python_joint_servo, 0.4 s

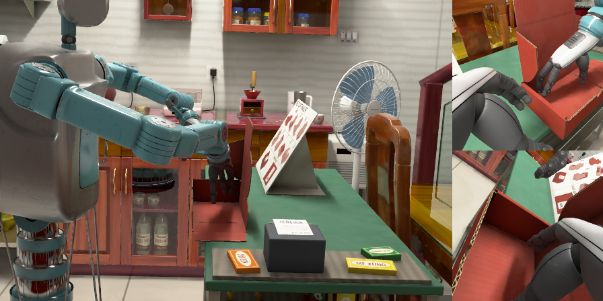R joints 79 13 -86 86 69 -50 -1, 489 83 48, 3 0 -100, 29 96 1, 96, tips 13 -11 123, 21 104 125, 5 108 126. L joints 37 86 -46 127 89 -30 32, 410 236 121, -13 -56 -82, -97 23 0, 66, tips 15 -6 125, 21 -87 125, 4 -87 125. Torso joints 267. Base. Camera 565 -1669 510, -4 98 -19, 100 4 4
right.servo_j([1.377, 0.221, -1.504, 1.495, 1.207, -0.878, -0.011])
right.gripper.move(0.096)
right.move_thumb(0.013, -0.011, 0.123)
right.move_index(0.021, 0.104, 0.125)
right.move_middle(0.005, 0.108, 0.126)
left.servo_j([0.642, 1.494, -0.801, 2.223, 1.561, -0.521, 0.550])
left.gripper.move(0.066)
left.move_thumb(0.015, -0.006, 0.125)
left.move_index(0.021, -0.087, 0.125)
left.move_middle(0.004, -0.087, 0.125)
torso.move(0.267)
base.move(0.000, 0.000, 0.000)

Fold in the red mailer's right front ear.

right.servo_j([1.428, 0.363, -1.480, 1.827, 0.978, -1.074, 0.549])
right.move_thumb(0.016, -0.012, 0.123)
right.move_index(0.021, 0.106, 0.124)
right.move_middle(0.004, 0.107, 0.126)
left.servo_j([0.782, 1.241, -0.810, 2.297, 1.237, -0.897, 0.591])
left.move_thumb(0.015, -0.006, 0.124)
left.move_middle(0.004, -0.087, 0.126)
